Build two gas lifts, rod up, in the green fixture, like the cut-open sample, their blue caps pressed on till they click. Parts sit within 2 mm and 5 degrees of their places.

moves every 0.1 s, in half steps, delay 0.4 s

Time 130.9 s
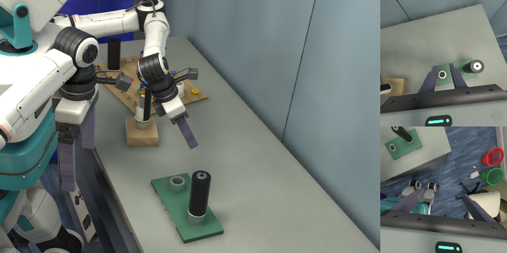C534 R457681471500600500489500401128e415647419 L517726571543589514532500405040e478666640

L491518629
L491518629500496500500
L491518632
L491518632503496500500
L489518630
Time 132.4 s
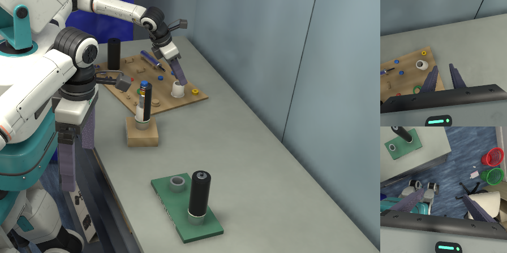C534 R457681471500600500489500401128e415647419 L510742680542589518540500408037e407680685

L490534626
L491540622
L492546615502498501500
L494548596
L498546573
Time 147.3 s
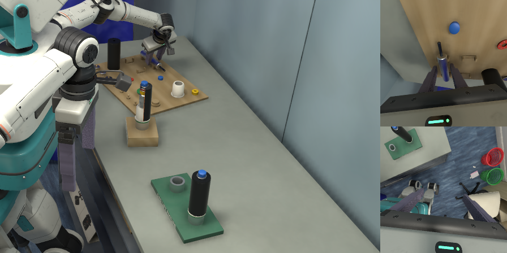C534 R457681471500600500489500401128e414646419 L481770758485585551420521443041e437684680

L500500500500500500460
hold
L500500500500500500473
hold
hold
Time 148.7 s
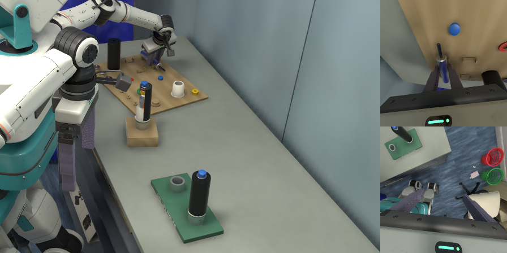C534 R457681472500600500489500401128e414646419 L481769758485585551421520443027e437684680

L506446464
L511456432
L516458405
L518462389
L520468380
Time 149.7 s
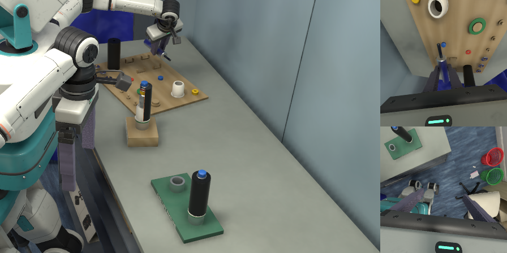C534 R457681471500600500489500401128e414646419 L487742724486584552421522443027e421678684

Re500500500 L520484374e554486484
L521486373
L521484373497500500500
L519486371493504499500
L522488371487508494500
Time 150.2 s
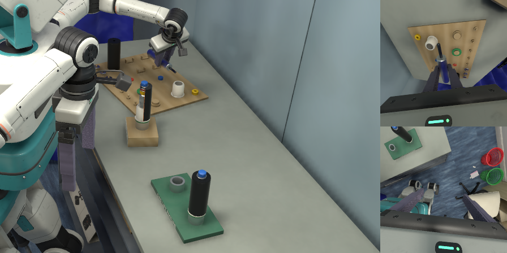C534 R457681471500600500489500401128e414646419 L491737693486584552421522443027e428678683

L526490366472518487500
L527492362457528483500
L527492362445534482500e482490509
L526492364438536481500
L525488368434536483500
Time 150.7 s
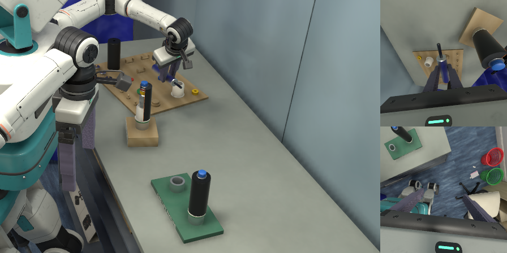C534 R457682471500600500489500401128e414646419 L498733659492588546419521446027e445674676

L521488373435536486500
L518486373433536487500
L516484372432534491500
L515482370431532496500
L516482369430530497500
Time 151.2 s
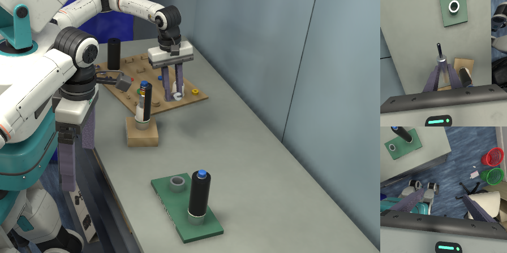C534 R457681471500600500489500401128e414646419 L505730619516598486406511468027e439674679

L517490367433528500500
L518504370442524502500e565534465
L515534396458516504500e557538464
L512558428472508503500
L507564459
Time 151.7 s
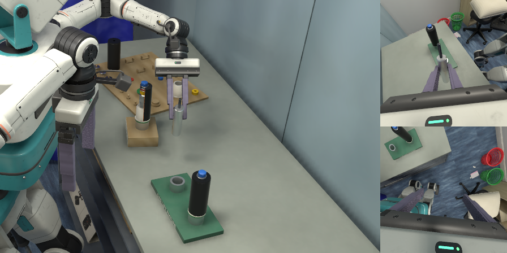C534 R457681471500600500489500401128e414646419 L508726583505568427400502495027e444680677

L504556483
L503540497
L500526500
L502512501
hold
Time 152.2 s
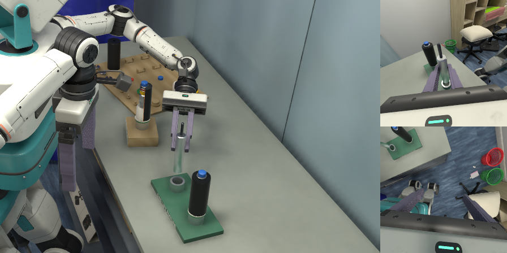C534 R457682471500600500489500401128e414646419 L510738566497551414400500503027e454689670

hold
hold
L501502498
L503504497
L503510497
L501514498
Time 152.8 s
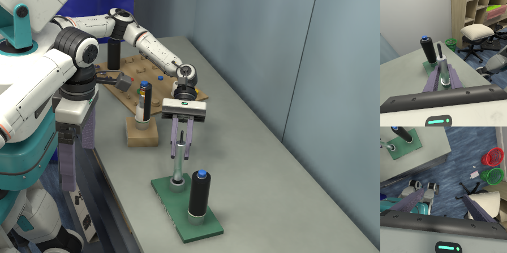C534 R457681471500600500489500401128e414646419 L511743566498551414400500503027e454691669

L500518500
L499520502
L500526503
L502526501
L502522501500500500500
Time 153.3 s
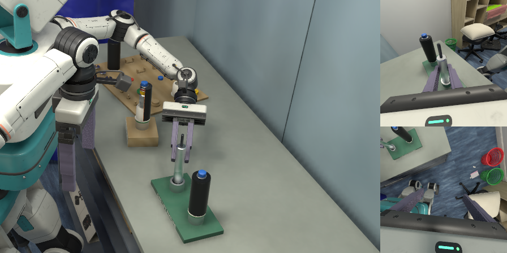C534 R457681471500600500489500401128e414646419 L511747565497550414400500503027e455693668

L500514503
L500506503
hold
hold
L500500500500500500500
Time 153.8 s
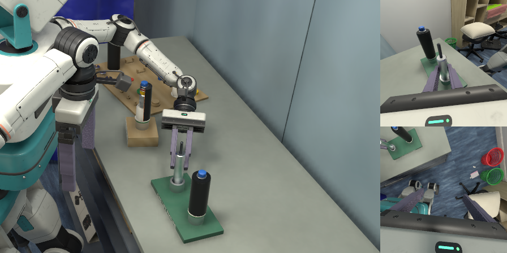C534 R457681471500600500489500401128e414646419 L511752565497550413400500503027e455696667

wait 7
L500500500500500500517
hold
hold
hold
hold
hold
hold
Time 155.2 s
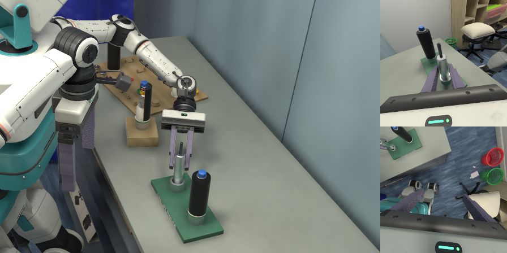C534 R457681471500600500489500401128e414646419 L511752566497550413400500503044e455696667

hold
L500484500
L500464500503500500500
L499434502506500499500
L500408503506500499500
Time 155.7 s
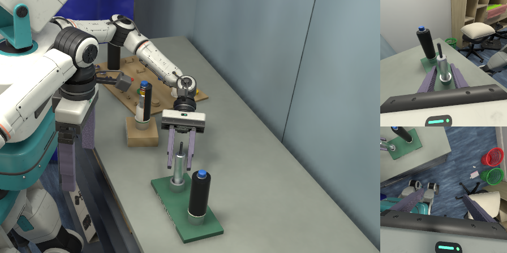C534 R457681471500600500489500401128e414646419 L511752566497550413400500503044e455696667

L501388506510500500500
L498380509514500501500
L495378516518500499500
Re500500500 L493380525518502499503e502440501
L490388541520500501500
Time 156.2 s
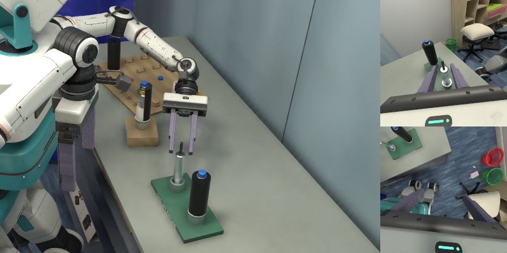C534 R457681471500600500489500401128e414646419 L511732566498554416400500503044e454687670

L485400560523498500507
L476432586523492500500
L471468608522484502504
L470500620522480502500
L470522623522476502504
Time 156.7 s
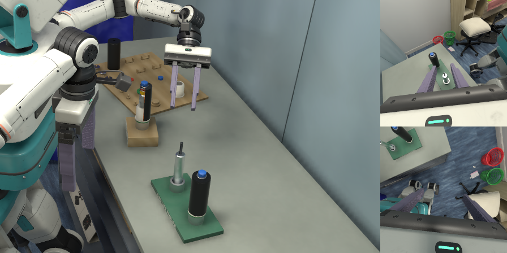C534 R457682471500600500489500401128e414646419 L509703574499568427400500502051e454674671

L470532625520470504500
L470536625519468505503
L469538624518466507500
L469538621515464507500
L469540621509464505500
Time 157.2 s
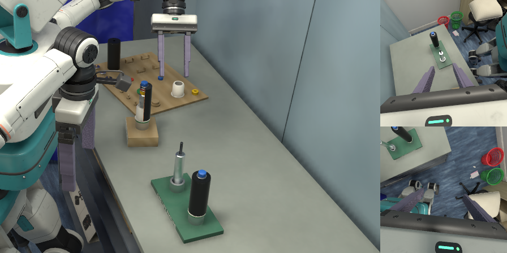C534 R457682471500600500489500401128e414646419 L501699605510582444401500483059e438672679

Re500500500 L470540620506464502500e412528503
L470542620503462503500e417532497
L471544618502462501500
L470546617502464501500
L471548615502464501500
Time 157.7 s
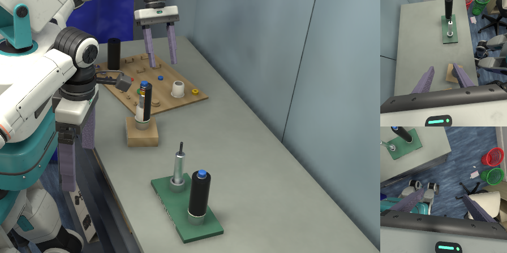C534 R457681471500600500489500401128e414646419 L493709640523589460413500450062e412677685

L472554614502466501500e444516486
L471564608502468501500
L475576598501472498500
L478590588503476500500
L483604566502480501500e485516493
